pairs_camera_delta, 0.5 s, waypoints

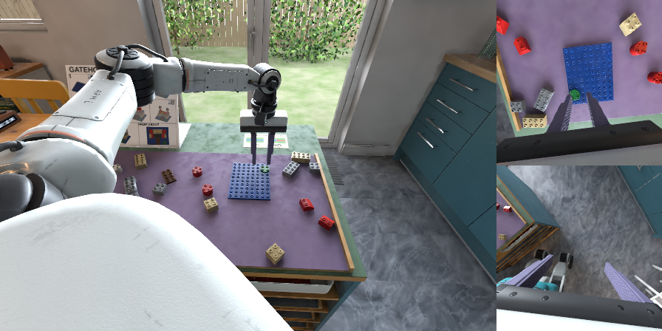R 396 177 35, 0 75 66, 67 49 -56, 128. L 43 -19 696, 0 75 66, -100 -1 1, 36. Base. Head 48 41. Camera 504, 0 -76 -66

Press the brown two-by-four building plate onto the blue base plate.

R: position x=-1 y=+0 z=+0 rotation rx=+0.0 ry=+0.0 rz=+0.0 | L: position x=-190 y=-1 z=-23 rotation rx=-0.5 ry=-17.6 rz=-15.5 | base forward=+0 left=+0 turn_left=+0.0 | head pan=-0.1 tilt=+0.0
